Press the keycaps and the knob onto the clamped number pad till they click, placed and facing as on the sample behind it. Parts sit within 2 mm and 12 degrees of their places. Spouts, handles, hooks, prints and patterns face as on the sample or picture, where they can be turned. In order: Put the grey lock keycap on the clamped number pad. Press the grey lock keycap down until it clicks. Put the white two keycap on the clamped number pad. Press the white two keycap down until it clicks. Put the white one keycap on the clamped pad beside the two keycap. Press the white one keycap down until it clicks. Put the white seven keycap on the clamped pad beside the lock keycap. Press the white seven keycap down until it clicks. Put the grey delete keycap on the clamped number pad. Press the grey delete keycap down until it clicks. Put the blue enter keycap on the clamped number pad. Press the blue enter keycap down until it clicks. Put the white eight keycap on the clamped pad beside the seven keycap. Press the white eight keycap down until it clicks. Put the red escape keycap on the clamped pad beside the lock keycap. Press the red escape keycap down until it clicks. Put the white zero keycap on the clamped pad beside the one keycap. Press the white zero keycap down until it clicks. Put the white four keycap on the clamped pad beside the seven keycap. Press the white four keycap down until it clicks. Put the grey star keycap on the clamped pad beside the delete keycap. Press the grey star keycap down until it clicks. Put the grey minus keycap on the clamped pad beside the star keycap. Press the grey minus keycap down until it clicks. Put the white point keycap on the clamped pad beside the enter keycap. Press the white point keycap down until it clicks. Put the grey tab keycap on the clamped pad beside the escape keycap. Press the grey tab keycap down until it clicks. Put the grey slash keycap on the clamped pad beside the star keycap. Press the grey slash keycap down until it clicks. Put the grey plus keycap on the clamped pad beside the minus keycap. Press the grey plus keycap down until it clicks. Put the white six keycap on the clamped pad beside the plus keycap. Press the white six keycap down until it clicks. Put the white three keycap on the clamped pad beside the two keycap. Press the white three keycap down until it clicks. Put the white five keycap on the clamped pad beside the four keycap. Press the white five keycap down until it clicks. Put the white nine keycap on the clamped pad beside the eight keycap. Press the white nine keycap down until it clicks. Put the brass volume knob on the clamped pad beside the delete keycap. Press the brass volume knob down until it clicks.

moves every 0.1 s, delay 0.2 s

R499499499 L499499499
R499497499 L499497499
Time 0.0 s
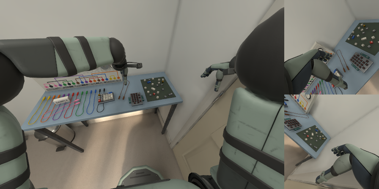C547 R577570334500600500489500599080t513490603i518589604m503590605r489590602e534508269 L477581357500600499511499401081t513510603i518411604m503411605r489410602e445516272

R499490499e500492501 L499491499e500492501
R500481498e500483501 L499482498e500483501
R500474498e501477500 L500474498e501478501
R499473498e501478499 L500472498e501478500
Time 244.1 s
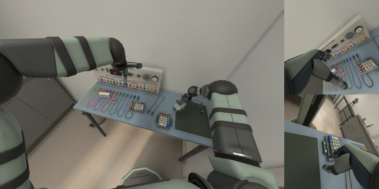C547 R573655347509600501402509485014t513520604i513558605m505536562r492534555e576562308 L476581356500600499511499401081t513510603i518411604m503411605r489410602e445516272

R543499505501550502500
R543499505501550502500
R543499505501550502500
R543499505502549502500
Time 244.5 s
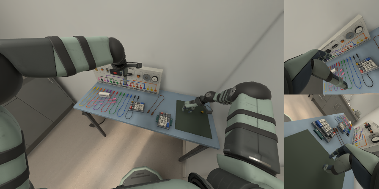C547 R589655349505600497411506546014t513520604i513558605m505536562r492534555e590557299 L476581356500600499511499401081t513510603i518411604m503411605r489410602e445516272

R542499505502549501500
R543499504502550501500
R541501504502549500500
R540503504502547500500
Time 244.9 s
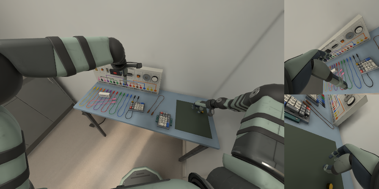C547 R607655351501600497463503593014t513520604i513558605m505536562r492534555e597553292 L476581357500600499511499401081t513510603i518411604m503411605r489410602e445516272

R533503504502540500500
R526503503502531500500
R516502501501520499500
R508500500500510499500
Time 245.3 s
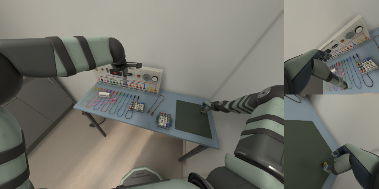C547 R623657353500600500524500597014t513520604i513558605m505536562r492534555e599552291 L476581357500600499511499401081t513510603i518411604m503411605r489410602e445516272

hold
hold
R499499499501500500500
hold
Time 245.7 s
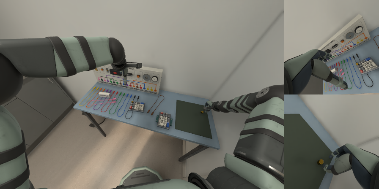C547 R624657353500600500529500596014t513520604i513558605m505536562r492534555e598553291 L476581357500600499511499401081t513510603i518411604m503411605r489410602e445516272

hold
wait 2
R498499499
R498498500
hold
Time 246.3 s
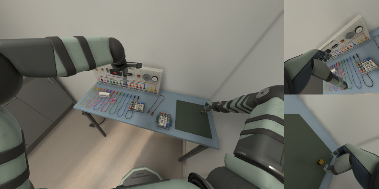C547 R624657353500600500529500596014t513520604i513558605m505536562r492534555e598553291 L476581357500600499511499401081t513510603i518411604m503411605r489410602e445516272

hold
hold
R498507500
R497515500
R498518500
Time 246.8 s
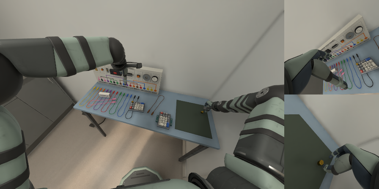C547 R624657353500600500529500596014t513520604i513558605m505536562r492534555e598554292 L476581357500600499511499401081t513510603i518411604m503411605r489410602e445516272

R499514499
R500509499
R499505498
R499502499500500500500
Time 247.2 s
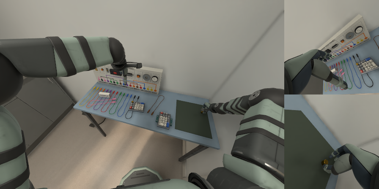C547 R623664354500600500529500596014t513520604i513558605m505536562r492534555e598559293 L476581357500600499511499401081t513510603i518411604m503411605r489410602e445516272

hold
hold
hold
Rt500503500i500496500
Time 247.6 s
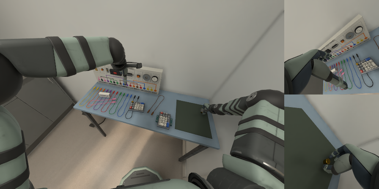C547 R623666354500600500529500596014t513520604i513558605m505536562r492534555e598560294 L476581357500600499511499401081t513510603i518411604m503411605r489410602e445516272

Rt499505500i500495500
Ri500495500
Rt500504500i501495500
Rt500504500i500495500
Rt500504500i500495500
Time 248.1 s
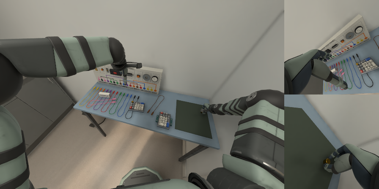C547 R623666354500600500529500596008t512525604i513554605m505536562r492534555e598560294 L476581357500600499511499401081t513510603i518411604m503411605r489410602e445516272

Rt500503499i500497499
Rt501507497i501493497m500500498r500500498
R499493498m500500497
R499483498t501509498i501492498r500500497
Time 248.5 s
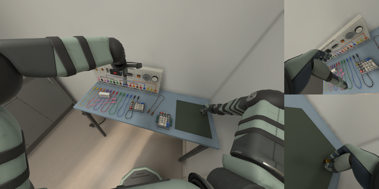C547 R623666354500600500529500596005t512526604i513551605m505536562r492534555e598560294 L476581357500600499511499401081t513510603i518411604m503411605r489410602e445516272

R498477499m500500497
R495478499m500500497r500500498
R488482498t500508498r500500498
R478486497
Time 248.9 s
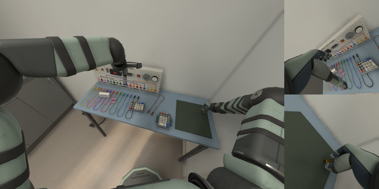C547 R623659354500600500530500596004t513527604i513551606m505537558r492534552e598554292 L476581357500600499511499401081t513510603i518411604m503411605r489410602e445516272

R466491495m500500497r500500498e490485502
R456495494
R449497493
R445498493t501507498m500501499r500501499
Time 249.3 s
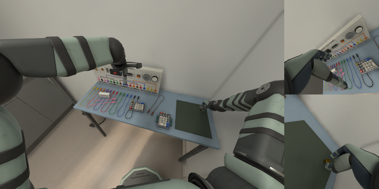C547 R613655353500600500530500596004t512527604i513551606m505537556r492534550e593547292 L476581357500600499511499401081t513510603i518411604m503411605r489410602e445516272

R445499493
R445499493
R445500492
R445500492r499501499
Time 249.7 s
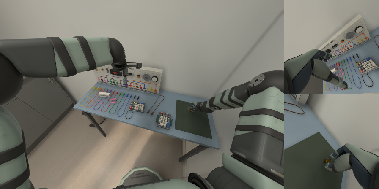C547 R591655351500600500530500596005t512527604i513551606m505538554r492535549e584542297 L476582357500600499511499401081t513510603i518411604m503411605r489410602e445516272

R445500492
R446500493
R452501493
R460502495
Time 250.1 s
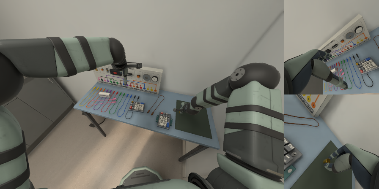C547 R569655348500600500530500596005t512527604i513551606m505538554r491536548e569541303 L476581357500600499511499401081t513510603i518411604m503411605r489410602e445516272

R472501496
R484501497
R493500498
hold
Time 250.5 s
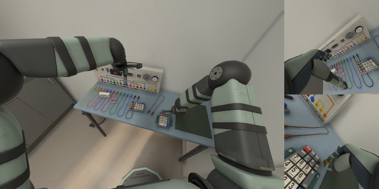C547 R554656347500600500530499596005t512527604i513551606m505538554r491536548e560542305 L477581357500600499511499401081t513510603i518411604m503411605r489410602e446516272

hold
hold
hold
hold
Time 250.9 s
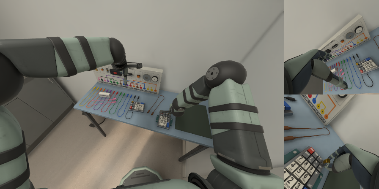C547 R553656347500600500530500596005t512527604i513551606m505538554r491536548e559542305 L477581357500600499511499401081t513510603i518411604m503411605r489410602e445516272

R500504499
R500508498
R500508498
R499504499
hold
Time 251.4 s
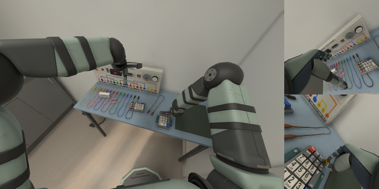C547 R553659347500600500530500596005t512527604i513551606m505538554r491536548e559544306 L477581357500600499511499401081t513510603i518411604m503411605r489410602e445516272

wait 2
Rt501504499i501496499
R500500500t500501500i500499500
Rt500499500i500501500
hold
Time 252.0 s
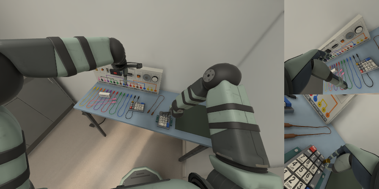C547 R553659347500600500530500596006t512526605i513552606m505538554r491536548e559545307 L477581357500600499511499401081t513510603i518411604m503411605r489410602e445516272

Rt500499500i500501500
Rt500499500i500501500
R499497498t500495500i499505500
R499496498t500495500i499506500m500499503r500499503
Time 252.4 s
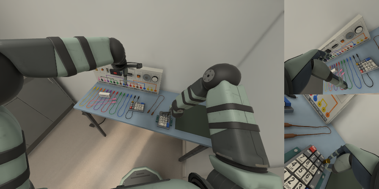C547 R553660347500600500530500596008t512524605i513553606m505538554r491536548e559545307 L477581357500600499511499401081t513510603i518411604m503411605r489410602e445516272

R499494498499500500500t501497500r501498505
R499494496497500501500r501498506
R499494493494500502500m500498504
R498495490492500503500i500499499r500500503
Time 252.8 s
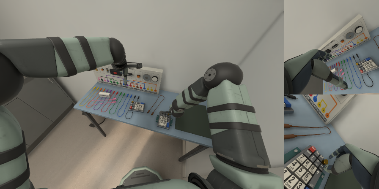C547 R553658346499600498530503595014t513521605i512559606m505537557r492534553e559543306 L477581357500600499511499401081t513510603i518411604m503411605r489410602e446516272

R498497490492500502500m500499503
R499498492493500502500
R499499495m500501501
hold
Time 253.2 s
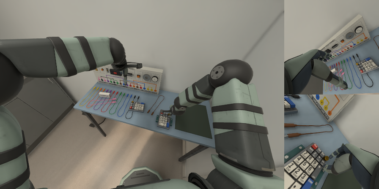C547 R553657343496599488529513595013t513521605i512558605m506535560r492534555e562540304 L477581357500600499511499401081t513510603i518411604m503411605r489410602e445516272

Rm500501501
hold
Rm500501501
R499501499
R499504499
R499507499
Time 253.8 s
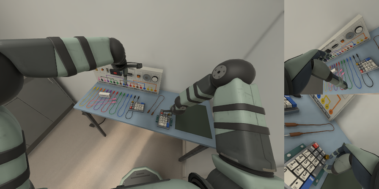C547 R552657342496599487529514595014t513521605i512558605m506536562r492534555e562540304 L477581357500600499511499401081t513510603i518411604m503411605r489410602e445516272

R500508499
R500509498
R499512497i500503501
R499514496
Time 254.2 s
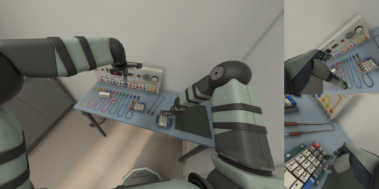C547 R553658343496599488530513595013t513521605i513555604m506536562r492534555e562542306 L477581357500600499511499401081t513510603i518411604m503411605r489410602e446516272

R499516495i500506503
R499516495i500509503
Ri499512504
Ri499514504
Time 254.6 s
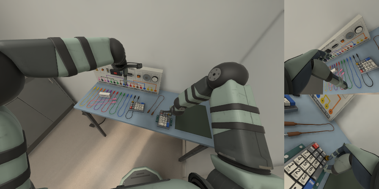C547 R553659345496599490530510595010t513521605i514550603m506536562r492534555e562544307 L477582357500600500511500401081t513510603i518411604m503411605r489410602e446516273

Ri499516505
Ri499518505
R498517492i499520505
R498519492i499522504
